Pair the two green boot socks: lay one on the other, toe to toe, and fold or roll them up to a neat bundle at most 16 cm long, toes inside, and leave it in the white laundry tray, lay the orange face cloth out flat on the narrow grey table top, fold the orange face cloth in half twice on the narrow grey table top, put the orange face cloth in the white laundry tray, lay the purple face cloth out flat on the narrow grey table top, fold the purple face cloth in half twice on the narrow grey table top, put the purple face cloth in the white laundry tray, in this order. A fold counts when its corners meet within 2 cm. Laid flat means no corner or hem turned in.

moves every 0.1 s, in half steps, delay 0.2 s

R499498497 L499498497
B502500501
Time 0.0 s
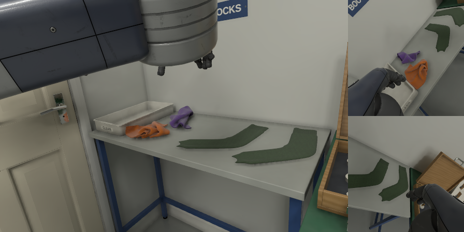C517 R506511393500600500585500552096t515488623i521606624m504606625r487607622l472604602e503489308 L400513466500600500415500448096t515512623i521394624m504394625r487393622l472396602e333521432

B508501505
B517502510
B525503515
B532504519
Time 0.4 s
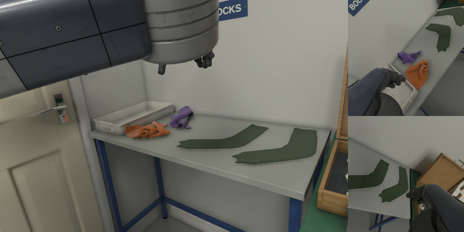C517 R506511395500600500585500553096t515488623i521606624m504606625r487607622l472604602e504489309 L400513467500600500415500447096t515512623i521394624m504394625r487393622l472396602e333521433

B539505523
B544506527
B548507529
B552507531
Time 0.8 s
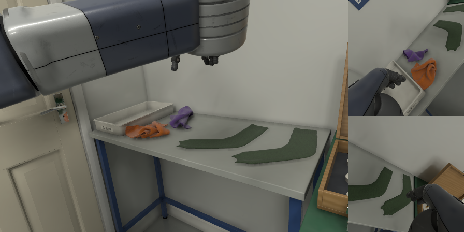C517 R514511413500600500581500558096t515488623i521606624m504606625r487607622l472604602e515489325 L403513478500600500419500442096t515512623i521394624m504394625r487393622l472396602e338521438

R498498496 B554508533
B555508533
B555508532
B553507532
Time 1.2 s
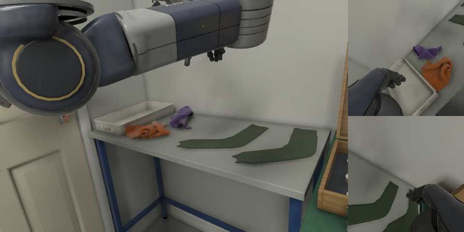C517 R522511440500600500575500566096t515488623i521606624m504606625r487607622l472604602e532489352 L405513494500600500425500434096t515512623i521394624m504394625r487393622l472396602e344521448

B550507531
B546507528
B542506525
B536504521
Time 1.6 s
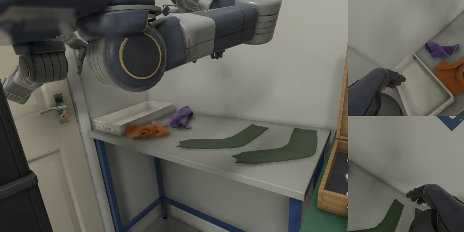C517 R528511468500600500569500573096t515488623i521606624m504606625r487607622l472604602e546489382 L406513510500600500431500427096t515512623i521394624m504394625r487393622l472396602e350521458

B528503517
B521503513
B513502508
hold
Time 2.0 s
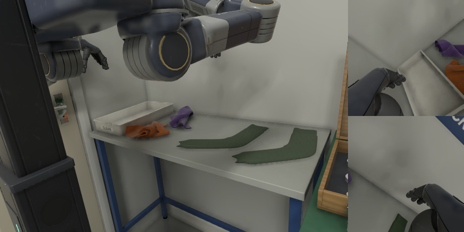C517 R530512486500600499564501577096t515488623i521606624m504606625r487607622l472604602e554489402 L406514520500600499436500423096t515512623i521394624m504394625r487393622l472396602e353521466

hold
hold
hold
hold
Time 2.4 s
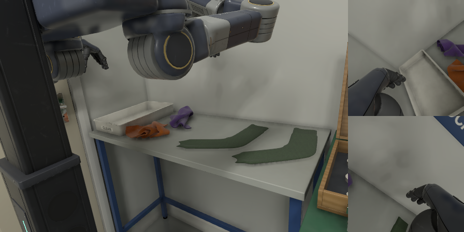C517 R530511487500600500563500577096t515488623i521606624m504606625r487607622l472604602e556489407 L405513521500600500437500423096t515512623i521394624m504394625r487393622l472396602e353521467

hold
hold
R499498494
hold
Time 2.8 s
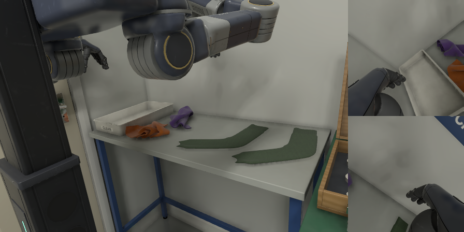C517 R530512488500600500563500577096t515488623i521606624m504606625r487607622l472604602e555489407 L406513522500600500437500423096t515512623i521394624m504394625r487393622l472396602e353521467

hold
R517512492t500504501i500496501m500496500r500496500l500497502 L529512478500506500500t500496501i500504501m500504500r500504500l500503502
R536526488500498500500t500512501i500488501m500488500r500488500l500491505 L559524460500510500500t500489501i500512501m500512500r500512500l500509505
R550536482t500511501i500486501m500488500r500488500 L581532445500514500500t500489501i500514501m500512500r500512500
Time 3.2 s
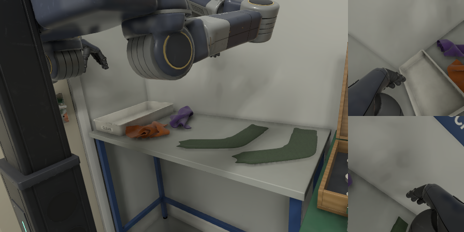C517 R530512488500600500563500578096t515488623i521605624m504606625r487606622l472604602e556489407 L406514521500600500436500423096t515512623i521395624m504394625r487393622l472396602e353521467

R557540478500498500500t500512500i500489500m500488500r500489500l501491504 L592538436500516500500t500487500i500511500m500512500r500512500l501509504e520524513
R557540478t500512500i500489500m500488500r500488500l501490503 L596540433500516500500t500488500i500511500m500512500r500512500l501510503e521520516
R556540479500498500500t500512500i500489500m500488500r500488500l500490502 L593540434500516500500t500488500i500511500m500512500r500512500l500511502e527518525
R556542479500496500500t500512500i500489500m500488500r500488500l500488501 L593540434500516500500t500488500i500511500m500512500r500512500l500512501e531518532
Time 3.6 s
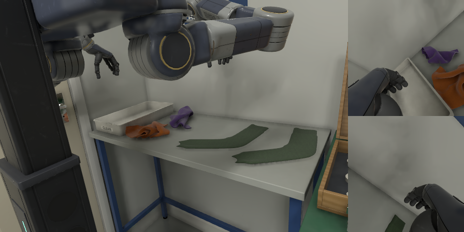C517 R542520484500600499562500578072t515503624i521589626m504591625r488591622l472593608e561495400 L425522509500600500428500430072t515497624i521411626m504409625r488409622l472407608e357526470

R556544479t500501500i500499500m500497500r500494500l500494500 L593540434498516499500t500499500i500502500m500503500r500506500l500506500e540514538
R559542479t500510499i500495499m500497499r500495500l500495500 L595540435499518497500t500490499i500505499m500502499r500505500l500505500e548510541
R559540479502498501500t500501500i500496500m500496500r500497500l500498500 L595540435501518498500t500499500i500504500m500504500r500503500l500502500
R557542478t500504500i500495500r500497500l500497500 L593538434500516500500t500496500r500503500l500503500
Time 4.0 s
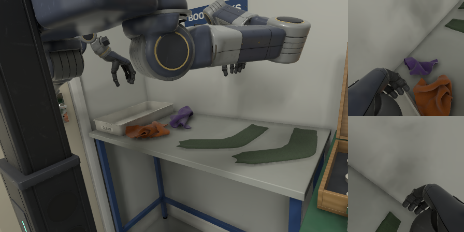C517 R554530480500600499561501580052t515513625i521580626m504580625r488579622l473580609e566502391 L446531495499600499420499440051t515487625i521421626m504420625r488422622l473420609e364529476

R556542479501498498500t500505500i500497500m500499500e509526461 L593540434500516500500t500500501i500501500m500501500
R558542480501498498500t502522496i500489498m500495499e507520464 L595540435501518498500t501483497i500509498m500503499
R556540479500498500500t500504500i500497500m500498500 L593540434499518497500t500498500i500501500m500502500
R556542479500498500500t499494501i500503501 L593540434499516497500
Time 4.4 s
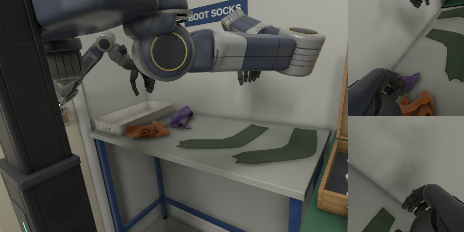C517 R567539476500600500559500581039t515521624i521573625m504576625r488575622l472577609e568509382 L467540481499600500413499451042t515482625i521426625m504424625r488425622l473423609e379530488

R556542479i500506501 L595540435501516498500i500496501e606502531
R556542479500498500500m500501500 L594540437500516500500e607500522
R556540479500496500500 L594540437500516500500e606508509
R555540481 L594540437501516498500t500501500e605508497
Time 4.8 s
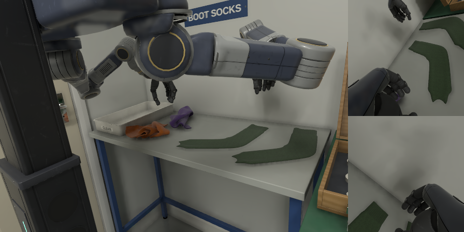C517 R580549472500600500558500581038t515520625i521574626m504574625r488575622l472577609e569515374 L488550467500600500407500463039t515480624i521426625m504426625r488425622l473423609e401530496

R555542481501498498500 L593540438501516498500e599510488
R555542481 L593542438501516498500e596508481
R556540479500498500500 L593542438499516497500e591506473
R554540480 L593540438498514499500e588506467
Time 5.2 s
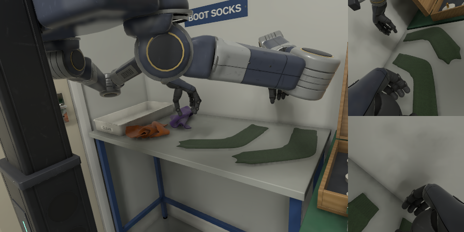C517 R593559468500600500556500583040t514520625i521574626m504574625r488575622l472577609e568519370 L510559453499600500403499475040t515481625i521426626m504426625r488425622l473423609e425532496

R554540483 L593540438500512500500e587504461
R555540481501498498500 L594540440501512498500e582504455
R554540480 L593540441499512497500e576502449
R552540482 L590540442499512497500e571500446
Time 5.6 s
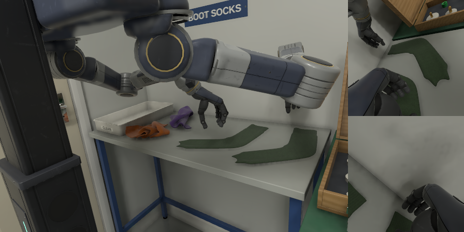C517 R606568464500600499555501583040t514520625i521574626m504574625r488575622l472577609e568523368 L531568439499600500401499486040t515481625i521426626m504426625r488425622l473423609e446532489

R549536484501498498500 L585536446499512497500e567496445
R539530487 L571528458499508497500
R528520490 L553520470499506497500
R512510496500500500500 L528510487
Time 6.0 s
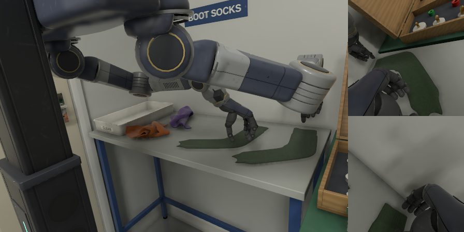C517 R619577461500600500554500584040t514520625i521574626m504574625r488575622l472577609e566526370 L550577425499600500400499495040t515481625i521426626m504426625r488425622l473423609e463532477

R501500498
hold
hold
hold
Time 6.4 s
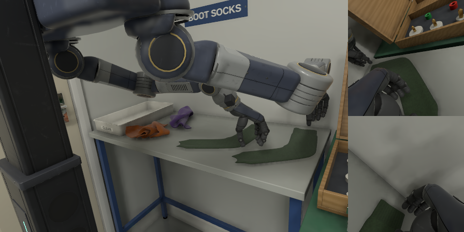C517 R622580460500600500553500585040t514520625i521574626m504574625r488575622l472577609e566527372 L556579422500600500400500498040t515481625i521426626m504426625r488425622l473423609e468532472

hold
hold
R494496498
L496496499
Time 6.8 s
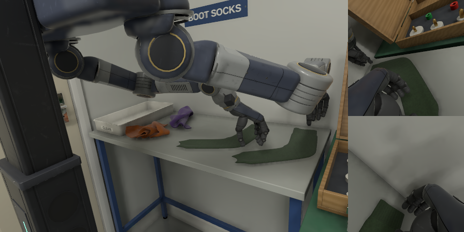C517 R622579460500600500554500584040t514520625i521574626m504574625r488575622l472577609e566527372 L556579423500600500400500497040t515481625i521426626m504426625r488425622l473423609e468532472

hold
L497498501
hold
R494508501 L494510501
R489528502 L489530502
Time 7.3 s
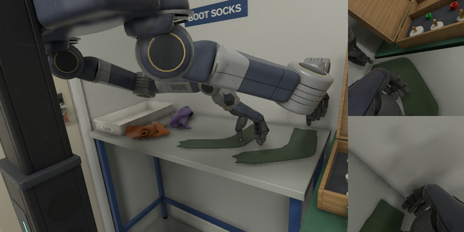C517 R621579459500600500554500584040t514520625i521574626m504574625r488575622l472577609e566527371 L556579423500600500400500497040t515481625i521426626m504426625r488425622l473423609e468532472

R488542504 L488542504
R489542502 L490542505
R493534500 L491536503
R496530499 L494532501e497508498
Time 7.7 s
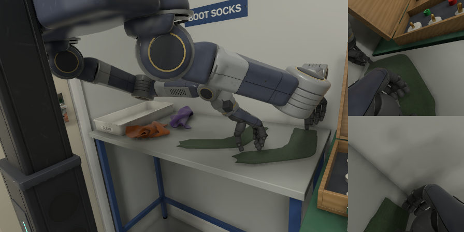C517 R620585460500600500554500584040t514520625i521574626m504574625r488575622l472577609e565530372 L554585423500600500400500497040t515481625i521426626m504426625r488425622l473423609e466535472

R496520499 L498522499
Rt501500500 L496512499m500499500
Ri500501500
Li500499500
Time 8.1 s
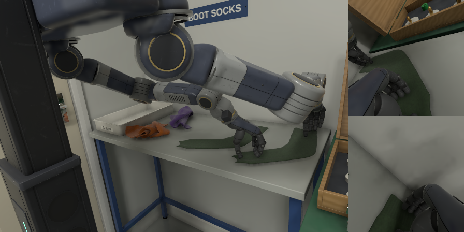C517 R620591460500600500554500584040t514519625i521574625m504574625r488575622l472577609e563532373 L554591424501600500400501497039t515481624i521427625m504427625r488425622l473423609e465537472

Lm500499501
hold
Rt501505500i500496500m500496500r500495500l500496500 L497510501t500495500i500504500m500504500r500505500l500504500
R493504496 L500506500
R493502493t501505500i500495500m500496500r500495500l500496500 L503504499i500504500m500504500r500505500l500504500
R495502492t501505500i500496500m500496500r500495500l500495500e503496492 L503504499t500495500i500504500m500504500r500505500l500505500
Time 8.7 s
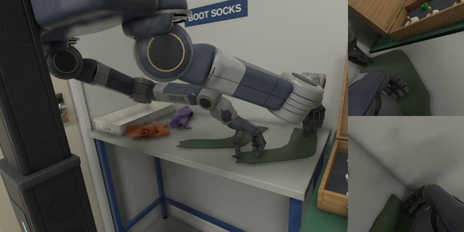C517 R620591460500600500554500584039t514520624i521573625m504573625r488574622l472576609e563532373 L554591423501600500400501497039t515481624i521427625m504427625r488426622l472424609e465537471

R493502493t501505500i500496500m500496500r500495500 L502504501i500504500m500504500r500505500
R493502493t500505500i500496500m500496500r500495500l500495500 L502504501t501495500i500504500m500504500r500505500l500505500
R493504493t500505500i500495500m500496500r500495500l500495500 L503504499t501495500i500504500m500504500r500505500l500505500
R493504493t500505500i500495500m500496500r500495500l500494500 L504504501t500495500i500504501m500504501r500505500l500505500
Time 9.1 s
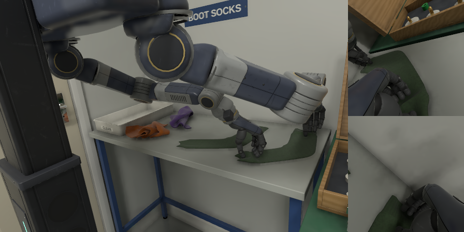C517 R619590459500600500554500584027t515525625i521568625m504568625r488567622l472570609e564532371 L555591424500600500400500497028t514476624i521432625m504433625r488433622l472431609e466537471

R493504493t500505500i500495500m500496500r500494500l500494500 L504504501t500495500i500504501m500504501r500505500l500506500
R493504493t500505500i500495500m500496500r500494500l500494500 L503504499t500495500i500505500m500504500r500505500l500506500
R495504492t501505500i500495500m500496500r500494500l500494500 L503504499t500495500i500506500m500505500r500505500l500506500
R495504492t501505500i500495500m500496500r500494500l500494500 L503504499t500495500i500506500m500505500r500505500l500506500
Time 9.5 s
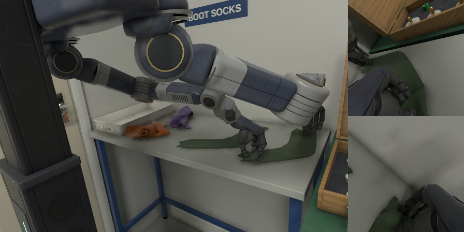C517 R618590458500600500554500584016t514531625i521562625m504563625r488560622l472563609e564532370 L557590424500600500400500497017t515470625i521438626m504438625r488440622l472437609e466536470

R494504494t500506500i500495500m500496501r500494500l501494500 L502504501t500494500i500506500m500505500r500506500l500506500
Rt500506500i500495500m500496501r500494500l501494500 Lt500494500i500506500m500505500r500506500l501506500
Rt500506500i500494500m500495500r500494499l500494500 Lt500494500i500507499m500505500r500506500l501506500
R497504498t500508499i500493499m500494499 Lt500493499i500507498m500505500r500505500
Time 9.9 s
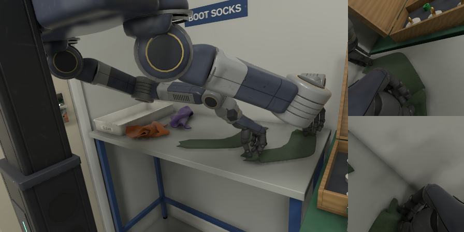C517 R617590457500600500554500584006t515536625i521556626m504558625r488553622l472555610e564533368 L558590424500600500400500497005t515465625i521445626m504445625r488446622l472445610e467536470

Rt500508499i500493498m500494499 Lt500492499m500505500
Rt501504499i500496499m500494500 Lt500495498i500504498m500501499
R497494498m500493499 L496494499t501488496i499508497m500502498
R498476496t501510497i499494498m500497498 L496476499t502481493i499511496m500504497
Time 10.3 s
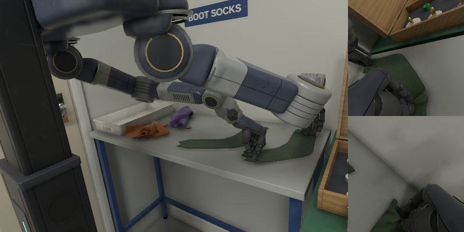C517 R617590457500600500554500584000t514538626i521553626m504553626r487547621l472549610e564533368 L558590424500600500400500497000t515462626i521448626m504449626r488453622l473451610e467536470

R498458499t501518495i499491497m500497497 L498458499t503478492i499513495m500506497
R496452499t502524492i499488496m501496497 L496452499
R494462498t502524492i499487495m501494497 L496464499
R497480498 L497484498
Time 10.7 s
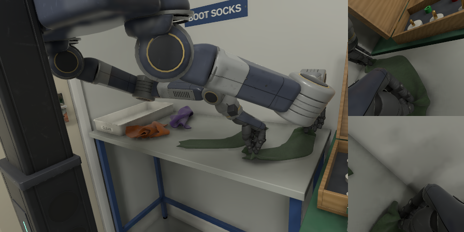C517 R618586457500600500554500584000t515538626i521552626m504552626r487547621l472549610e565531367 L558586424500600500400500497000t514461625i522448626m504449625r488453622l473451610e468534470

hold
hold
L497498501
hold
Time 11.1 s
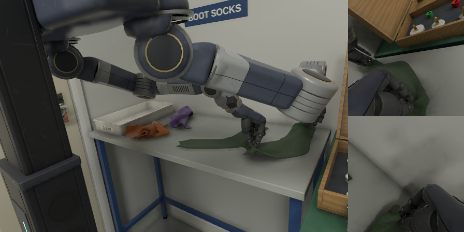C517 R617581457500600500554500584000t514541626i522552626m504553626r487547621l472549610e565530366 L558581424500600500400500497000t514460625i522449626m503449625r488453622l473451610e468533471

hold
R494498501 L496498499
hold
hold
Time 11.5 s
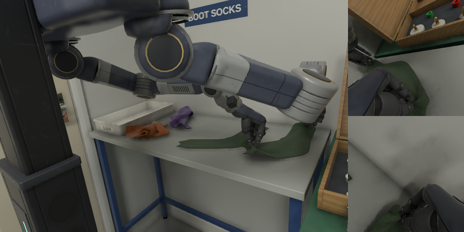C517 R617581457500600500554500584000t514541626i522552626m504553626r487547621l472549610e565529366 L558581424500600500400500497000t514460625i522449626m503449625r488453622l473451610e468533471

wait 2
R481488507501504498500 L477488514500504500500e486494522
R463478517501506498500 L456478531501506503500e468494541
R451474523501506498500e504490501 L443474544501506503500e455498547
R446474527501508498500e503490502 L436476547501508503500e447500549
